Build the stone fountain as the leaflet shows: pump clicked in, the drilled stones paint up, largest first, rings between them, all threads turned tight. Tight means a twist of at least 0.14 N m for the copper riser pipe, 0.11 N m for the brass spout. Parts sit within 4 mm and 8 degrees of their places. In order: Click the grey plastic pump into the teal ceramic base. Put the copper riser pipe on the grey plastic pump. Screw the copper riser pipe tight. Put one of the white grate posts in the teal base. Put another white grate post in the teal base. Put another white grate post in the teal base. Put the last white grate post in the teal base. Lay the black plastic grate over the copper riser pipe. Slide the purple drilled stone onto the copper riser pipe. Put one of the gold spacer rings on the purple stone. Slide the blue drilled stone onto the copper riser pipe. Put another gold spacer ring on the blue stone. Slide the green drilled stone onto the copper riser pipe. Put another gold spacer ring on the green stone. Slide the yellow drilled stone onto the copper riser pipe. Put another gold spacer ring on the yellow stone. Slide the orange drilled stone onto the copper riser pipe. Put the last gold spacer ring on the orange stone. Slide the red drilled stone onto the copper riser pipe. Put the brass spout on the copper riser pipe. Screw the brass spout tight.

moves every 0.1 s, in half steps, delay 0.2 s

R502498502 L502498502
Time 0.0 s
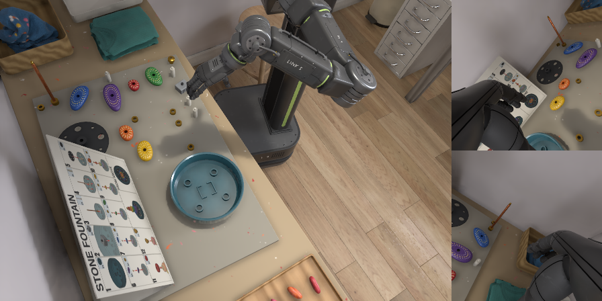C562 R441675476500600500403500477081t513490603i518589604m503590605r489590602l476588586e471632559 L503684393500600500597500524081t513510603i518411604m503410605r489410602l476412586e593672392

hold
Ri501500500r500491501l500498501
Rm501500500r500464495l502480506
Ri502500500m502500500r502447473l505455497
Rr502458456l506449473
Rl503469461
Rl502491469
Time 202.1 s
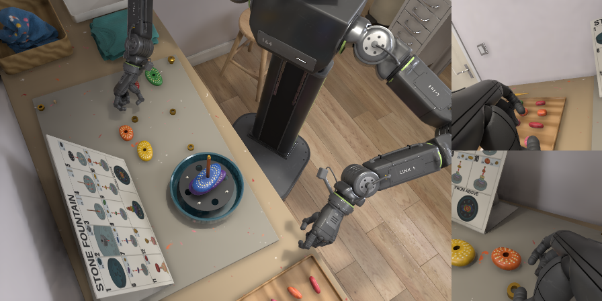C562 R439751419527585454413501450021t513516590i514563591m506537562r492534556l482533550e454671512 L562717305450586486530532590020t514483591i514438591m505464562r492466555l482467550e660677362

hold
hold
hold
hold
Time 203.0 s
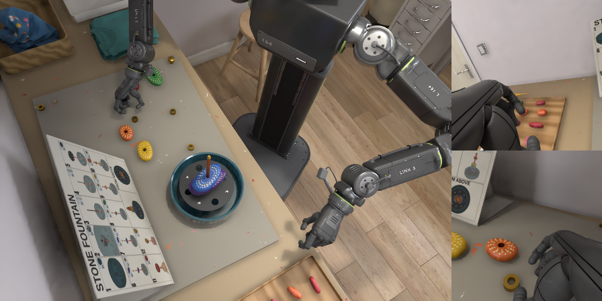C562 R439756418526585453412500452022t513516590i514563591m506537562r492534556l482533550e453673509 L562717305450586486530532590020t514483591i514438591m505464562r492466555l482467550e660677362

R513532482500498500500t501503500i501497500
R508522489t501505500i501495500
R505510495502500500500
Ri500495500
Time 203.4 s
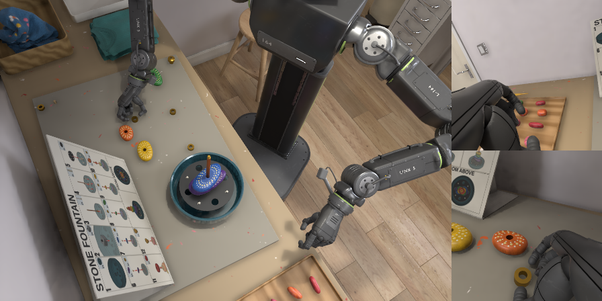C562 R441762415526585454413500451016t514519590i514559591m506537562r492534556l482533550e451677505 L562717305450586486530532590020t514483591i514438591m505464562r492466555l482467550e660677362

Rt500502500i500495500
Ri500495500
Rt500502500i500495500
Rt501503500i501495500
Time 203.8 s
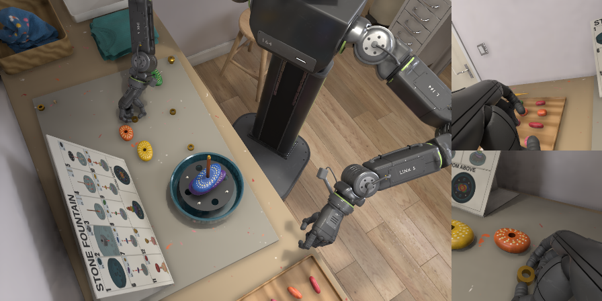C562 R441762415526585454412501452011t514522590i515554592m506537562r492534556l482533550e451677504 L562717305450586486530532590020t514483591i514438591m505464562r492466555l482467550e661677362

Rt500499500i500499500
Rt500502499i500498499m500499499r500500499l500500499
Rt500505498i501495497m500500497r500500497l500500498
Rt500507498i501494497l501500498
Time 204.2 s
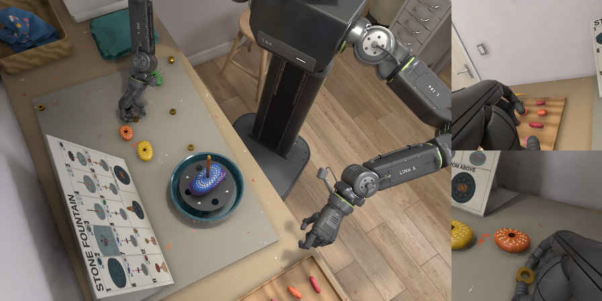C562 R441762415526585454412501452010t514522591i515552592m506537562r492534555l482533550e451677504 L562717305450586486530532590020t514483591i514438591m505464562r492466555l482467550e660677362

Rm500500497r500500497l501500498
R502496500t500507498i501492497m500500497l501500498
R504480499r500500498l500500498
R512460490498498500500t501507497m500500497r500500498l500500498
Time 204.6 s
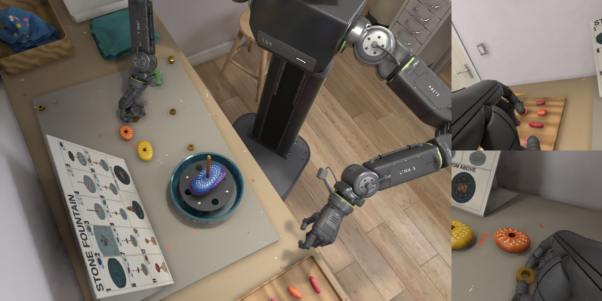C562 R441762415526585454412501452009t514524591i515552592m506537558r492534552l483533547e451677504 L562717305450586486530532590020t514483591i514438591m505464562r492466555l482467550e660677362

R535438467498494502500
R559422442500492502500m500500498r500500498l500500498e490484482
R582412419500490500500m500500498r500500498e485490464
R596406407500488500500e480490445
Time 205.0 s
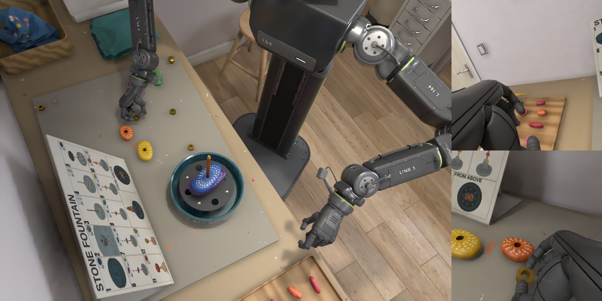C562 R446752409526585454414500450008t515524591i515552592m506537555r492533550l482533545e451675505 L562716305450586486530532590020t514483591i514438591m505464562r492466555l482467550e661677362

R603404402500488500500
R605400400500488500500m500501499r500501499l500501499
R605400402500490500500
R605398404500490500500
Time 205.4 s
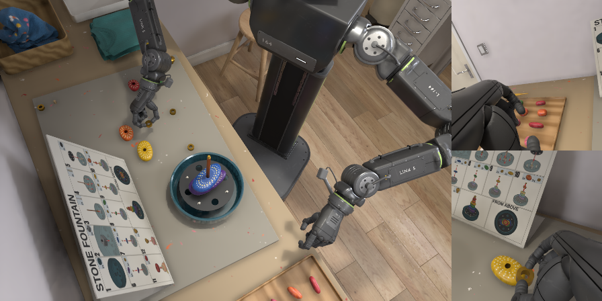C562 R462737393529585456417500445009t515524591i515552592m506538553r492534548l482534544e447674495 L562717305450586486530532590020t514483591i514438591m505464562r492466555l482467550e660677362

R603398404500488500500e487480381
R603396404500488500500r499501499l500501499e494470370
R603396402500486500500e503464363
R603396402498486500500e514460363
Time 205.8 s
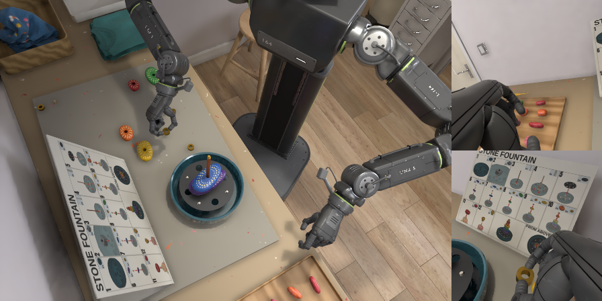C562 R476723379531585458420500440009t515524591i515552592m506538553r492534548l482534543e445672477 L562717305450586486530532590020t514483591i514438591m505464562r492466555l482467550e661677362

R599400403498486500500e521458368
R594404408498486500500e532452375
R585416417500488498500
R575430430500490500500
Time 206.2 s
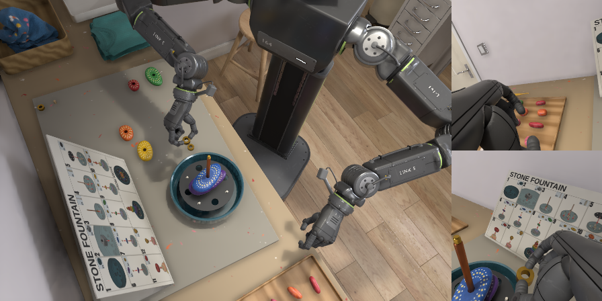C562 R492707363534585460424500435009t515524591i515552592m506538553r491535547l482535543e448665455 L563717305450586486530532590020t514483591i514438591m505464562r492466555l482467550e661677362

R558454446
R542478462498496500500
R525492477
hold
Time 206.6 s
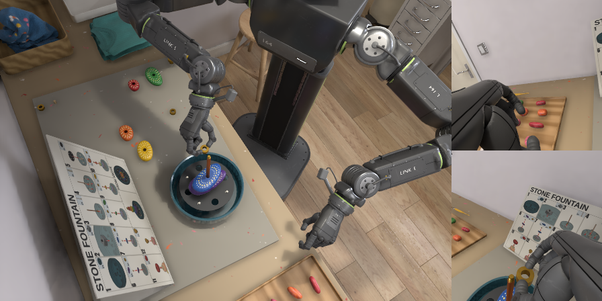C562 R503698352536585462427500431009t515524591i515552592m506538553r491535547l482535543e453660442 L563717305450586486530532590020t514483591i514438591m505464562r492466555l482467550e661677362

hold
hold
hold
R499506504
R497512504
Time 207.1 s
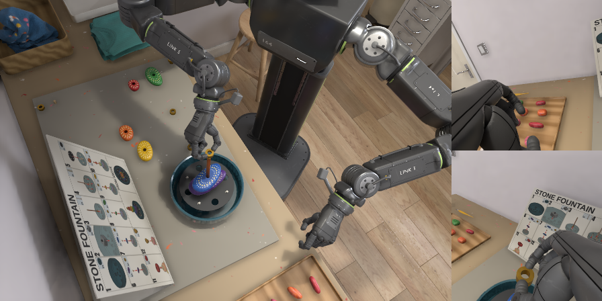C562 R504698351536585462428500431009t515524591i515552592m506538553r491535547l482535543e454661440 L563717305450586486530532590020t514483591i514438591m505464562r492466555l482467550e661677362

R497518504t499506497i502492495r500501500
R497522504
R499526504
R499532504
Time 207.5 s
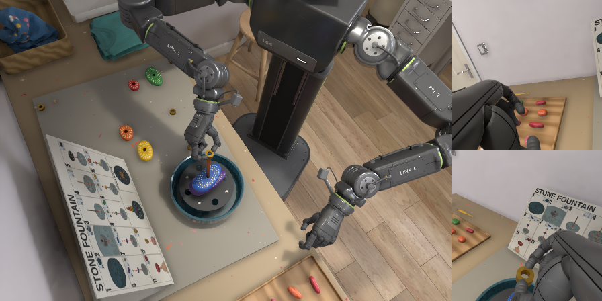C562 R504700351536585462428500431009t514524591i515552592m506538553r491535547l482535543e454662440 L563717305450586486530532590020t514483591i514438591m505464562r492466555l482467550e661677362

R499548504e503522496
R500566502
R500586502
R499598504
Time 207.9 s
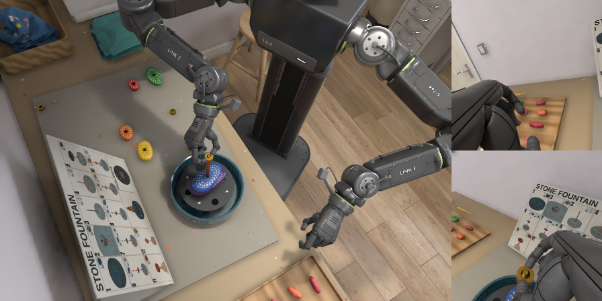C562 R504706351536585462428500431009t514524591i515552592m506538553r491536547l482535543e454666440 L563717305450586486530532590020t514483591i514438591m505464562r492466555l482467550e661677362

R499602504e509558495
R499598504e508554497
R499582504500498500500e506544501
R499562504t500504498i500494497e506532499
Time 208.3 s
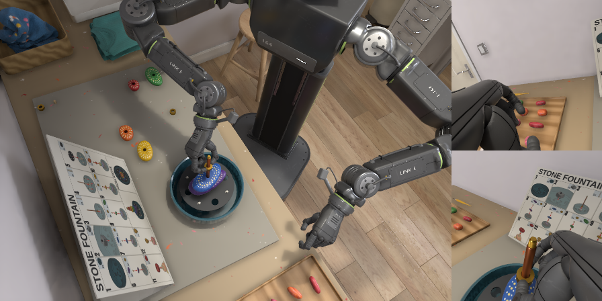C562 R504722351537585462428500431009t514524591i515552592m506538553r491536547l482535543e455675440 L563717305450586486530532590020t514483591i514438591m505464562r492466555l482467550e661677362

R499538504t500502499i500498499e504522501
Rt500499500i500501500
R499506504500502500500t500498500
R499498504t500497500i501502500
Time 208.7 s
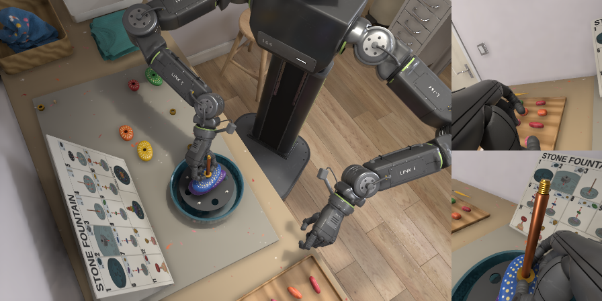C562 R504732351537585462428500430009t514524591i515553592m506538553r491536547l482535543e455679440 L563717305450586486530532590020t514483591i514438591m505464562r492466555l482467550e661677362

R497490508t500497500i500502500
R495482509t499495500i499507499m500500501r500499501l500500501
R490476513t500495500i499507500m500499504r500498503
R488474512t500497500i499505500m500498506r500499505l500498504
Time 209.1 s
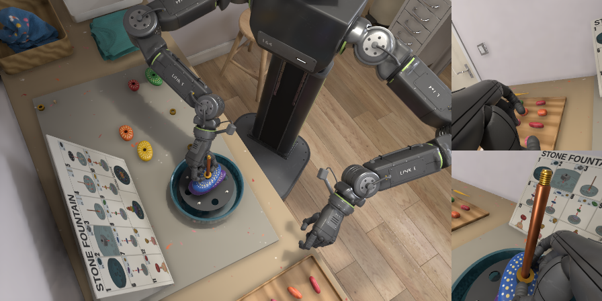C562 R504731352536585462428500431015t514520591i515557592m506538553r491536547l482535543e455679440 L563717305450586486530532590020t514483591i514438591m505464562r492466555l482467550e661677362

R490480511m500499506r500499504l501497504
Rm500500505l501499504
Rr500500502l501500503
Rr500500502
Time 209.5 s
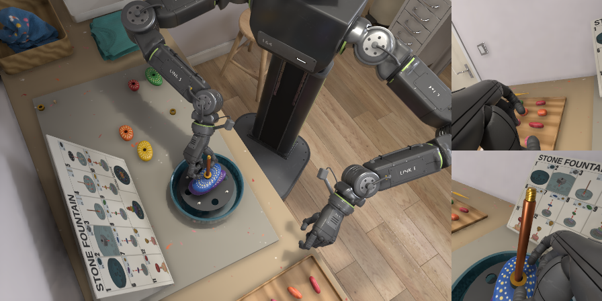C562 R502728353536585462428500431020t514517591i514562592m506536560r492534552l482533547e454677442 L563717305450586486530532590020t514483591i514438591m505464562r492466555l482467550e661677362

hold
Rr500500502l500500501
Rm500500501
hold
hold
R497500504
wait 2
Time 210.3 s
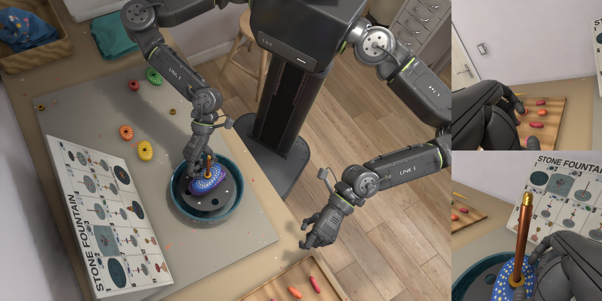C562 R502728353536585462428500431020t514517591i514562592m506537562r492534555l482533550e454677442 L563717305450586486530532590020t514483591i514438591m505464562r492466555l482467550e661677362

hold
R500498502
Rt500498503i499503504
Rt500492510i498512511
Rt502481513i499521512
Rt502478509i500522506
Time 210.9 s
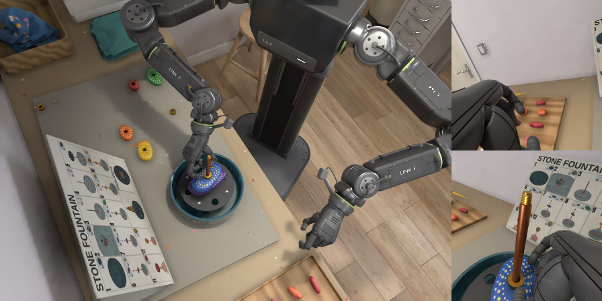C562 R502728353536585462428500431026t514514595i513567598m506537562r492534555l482533550e454677442 L563717305450586486530532590020t514483591i514438591m505464562r492466555l482467550e661677362

Rt500483503i501513501
Rt498492499
Rt497496499i500501500
Rt498498499
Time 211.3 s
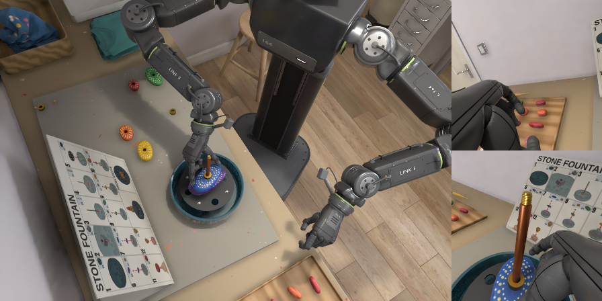C562 R502728353536585462428500431059t514491604i513589604m506537562r492534555l482533550e454677442 L563717305450586486530532590020t514483591i514438591m505464562r492466555l482467550e661677362

R497496506
R488488516
R473478535t500508502i500498501
R454478570i500496501e467480574
R439486604502500502500t500507501i500496501e458476609
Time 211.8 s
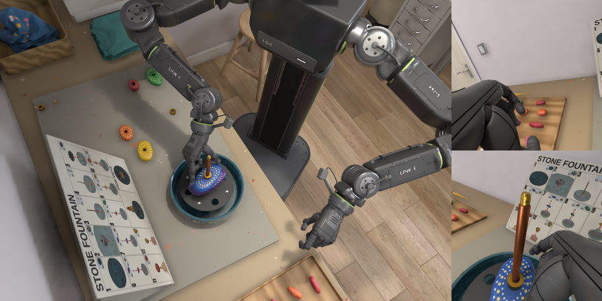C562 R501727354536585462428500431060t512490603i513589604m506537562r492534555l482533550e452676445 L563717305450586486530532590020t514483591i514438591m505464562r492466555l482467550e661677362

R429500631i500495501e460482640
R424510647t500502500i500495501e469486663
R423520655502498500500t500507501i500490502m500500498r500500499l500500499
R423522657t500501500i500499500m499500500r500500501l500500501
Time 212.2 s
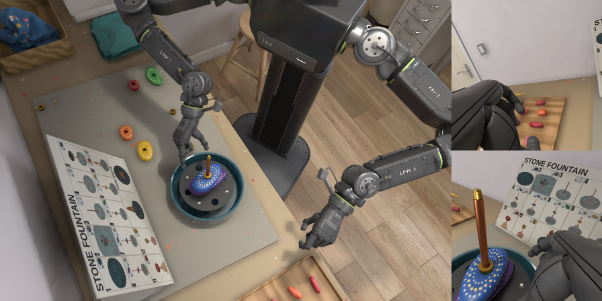C562 R491725370535585462427499431049t512498605i513583605m506537562r492534555l482533550e446673465 L563717305450586486530532590020t514483591i514438591m505464562r492466555l482467550e661677362

R423524657t500498499r500500501
R425526657502498500500m500500501
R427528659t500497500
R427530659502498500500t500499500l500500499
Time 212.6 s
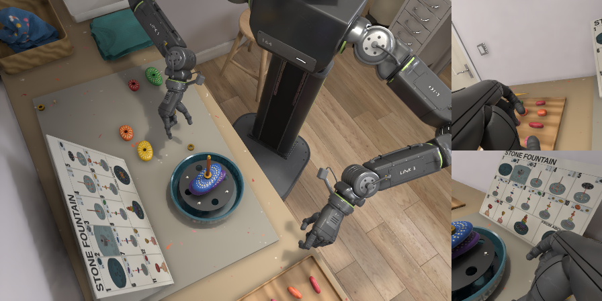C562 R479729394535586463428500431046t512500604i513580606m505537562r492534556l482533551e447671496 L563717305450586486530532590020t514483591i514438591m505464562r492466555l482467550e661677362

R429534658
R429536658e593462639
R431536656
R431536658502502500500
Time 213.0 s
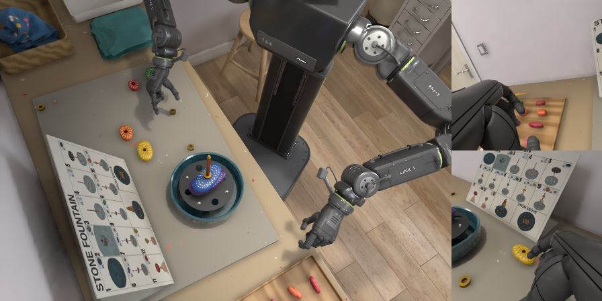C562 R466735422536586464429500430048t513498604i513581606m505537562r492534556l482533550e460666523 L563716305450586486530532590020t514483591i514438591m505464562r492466555l482467550e660677362

R433536658502504502500
R435534658
R440536651502504502500
R450536638502504502500
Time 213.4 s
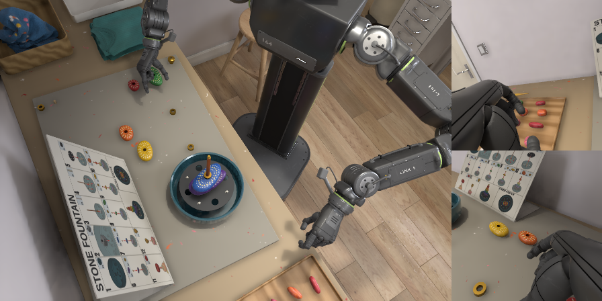C562 R455741447535586463427500431048t513498604i513581606m505537562r492534556l482533550e471655534 L562717305450586486530532590020t514483591i514438591m505464562r492466555l482467550e660677362

R467540602
R486542567
R497532532
R502520514
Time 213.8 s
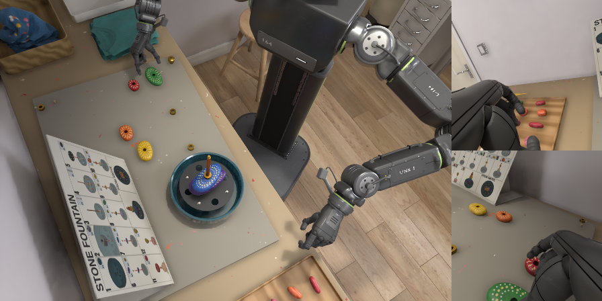C562 R449746464534587463426500432048t513498604i513581606m505537562r492534556l482533550e473650534 L562717305450586486530532590020t514483591i514438591m505464562r492466555l482467550e660677362

hold
R502502502
hold
hold
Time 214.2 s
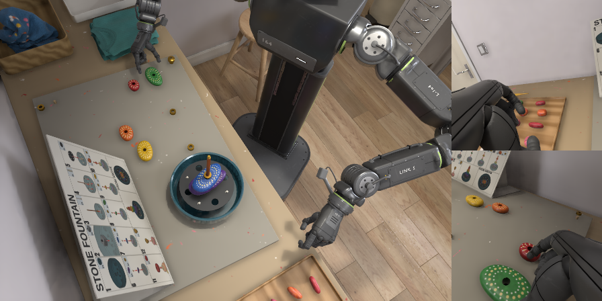C562 R448750467534587463426500432048t513498604i513581606m505537562r492534556l482533550e472651534 L562717305450586486530532590020t514483591i514438591m505464562r492466555l482467550e660677362

hold
hold
R504498501
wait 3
R505510497
R507520491498502500500
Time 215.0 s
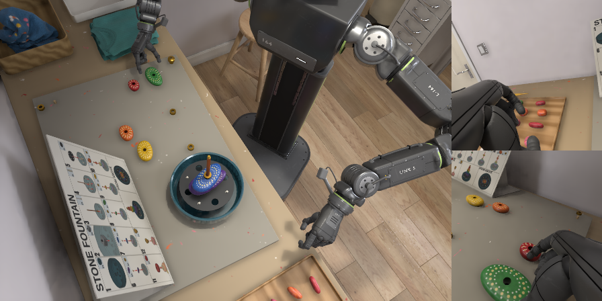C562 R449749467534587463426500432048t513498604i513581606m505537562r492534556l482533550e473651534 L562717305450586486530532590020t514483591i514438591m505464562r492466555l482467550e660677362

R512530486
R515536482t500504500i500498500
R516538484t500506500i500496500
R514534486t500506500i500496500
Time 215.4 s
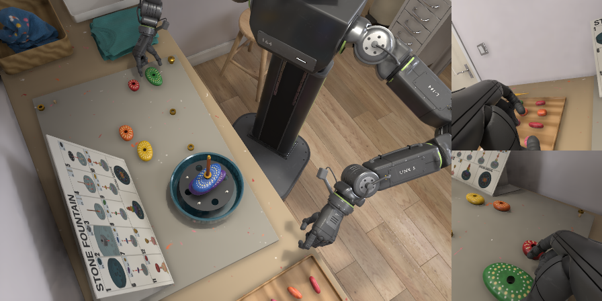C562 R450754464534586462426500433045t513500604i513580606m505537562r492534556l482533550e472656535 L562717305450586486530532590020t514483591i514438591m505464562r492466555l482467550e660677362

R511522492t500505500i500496500
Rt500505500i500496500
Rt500505500i500496500
Rt500504500i500496500
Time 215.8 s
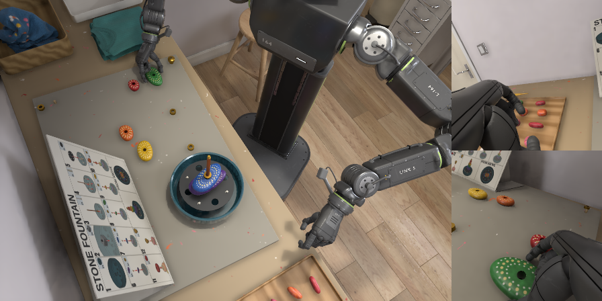C562 R452758463534586462426500433037t513506604i513575606m505537562r492534556l482533550e472662535 L562717305450586486530532590020t514483591i514438591m505464562r492466555l482467550e660677362

Rt500503500i500496500
Rt500499500i500496500
Rt500503500r500500499
Rt501512499i501489499m500500498r500500498l501500499
Rt501520498i501481498m500500497r500500497l501500498
Rt501521497i501480497
Rt501523496i502478496m500500497r500500498l500500498
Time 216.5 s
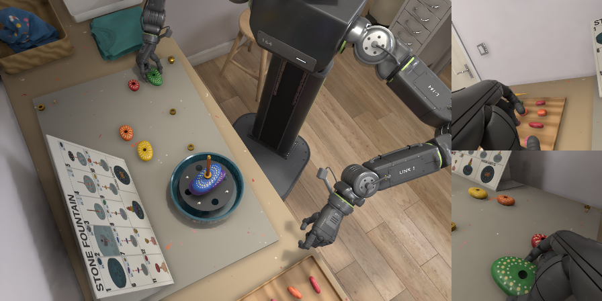C562 R452758463534586462426500433030t513510604i513570605m505537560r492534554l482533548e472662535 L562717305450586486530532590020t514483591i514438591m505464562r492466555l482467550e660677362

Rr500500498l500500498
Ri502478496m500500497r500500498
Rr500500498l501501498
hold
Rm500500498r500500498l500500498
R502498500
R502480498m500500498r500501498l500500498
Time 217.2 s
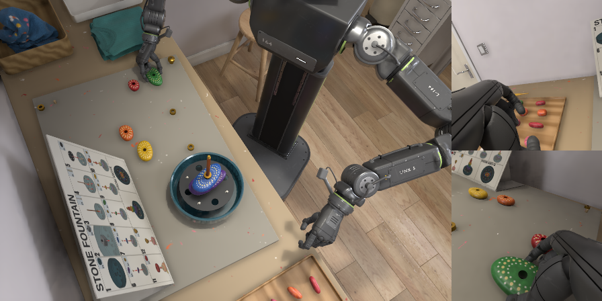C562 R452758463534586462426500433030t513511605i513569605m505537556r492534550l483534545e472662535 L562717305450586486530532590020t514483591i514438591m505464562r492466555l482467550e660677362

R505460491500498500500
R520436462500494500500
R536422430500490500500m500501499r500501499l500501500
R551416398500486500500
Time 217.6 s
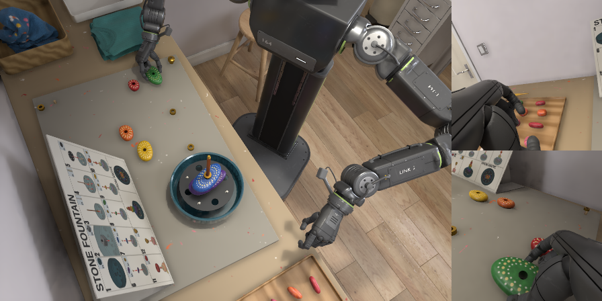C562 R453753461534586463426500433030t512511605i513569605m505537554r492534548l482534543e473658536 L562716305450586486530532590020t514483591i514438591m505464562r492466555l482467550e660677362

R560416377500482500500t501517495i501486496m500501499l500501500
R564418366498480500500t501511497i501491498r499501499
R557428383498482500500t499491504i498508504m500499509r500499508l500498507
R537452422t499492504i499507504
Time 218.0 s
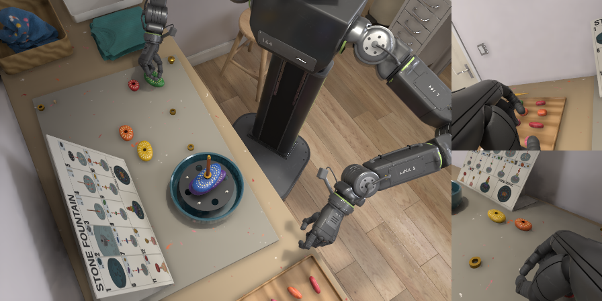C562 R461740443537587466432500426000t514536600i515545601m505538553r492535548l482535543e472659534 L563717305450586486530532590020t514483591i514438591m505464562r492466555l482467550e660677362

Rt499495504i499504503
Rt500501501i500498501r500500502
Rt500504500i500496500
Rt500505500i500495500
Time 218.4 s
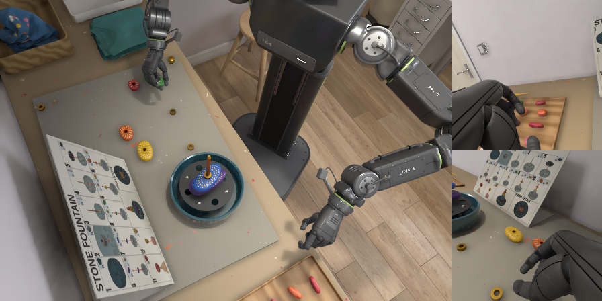C562 R465734433539586468436500423002t513529604i513551605m505537562r492534555l482533550e468662531 L562717305450586486530532590020t514483591i514438591m505464562r492466555l482467550e660677362

Ri500495500
Rt500500501i500498500
Rt500490500i499508500
Rt500485500i499515500
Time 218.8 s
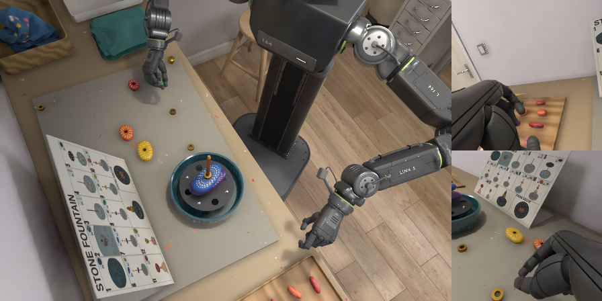C562 R465734433539586468436500423000t513533605i514546606m505537562r492534556l482533550e468662531 L562717305450586486530532590020t514483591i514438591m505464562r492466555l482467550e660677362

Rt500481500i499519500
Rt500481500i500519500
Rt500481500i500518500
Rt500485499i500514499
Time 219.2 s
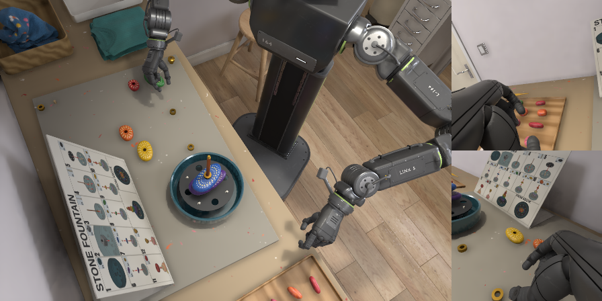C562 R465734433539586468436500423030t513511605i513569606m505537562r492534556l482533550e468662531 L562717305450586486530532590020t514483591i514438591m505464562r492466555l482467550e660677362

hold
Ri500504500
hold
hold
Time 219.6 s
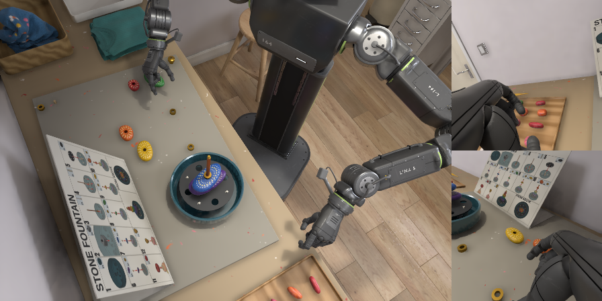C562 R465734433539586468436500423048t513499604i512581606m505537562r492534556l482533550e468662531 L562717305450586486530532590020t514483591i514438591m505464562r492466555l482467550e660677362

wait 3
R496508516500500502500
R491518533
R486530559497500504500
R481540578495500503500
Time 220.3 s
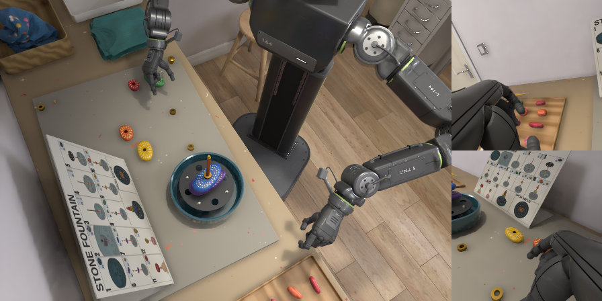C562 R465736436538586467436499423048t513498604i512581606m505537562r492534556l482533550e469661532 L562717305450586486530532590020t514483591i514438591m505464562r492466555l482467550e660677362

R469538587493502503500
R455532587496506501500
R437528590500504500500
R426524592
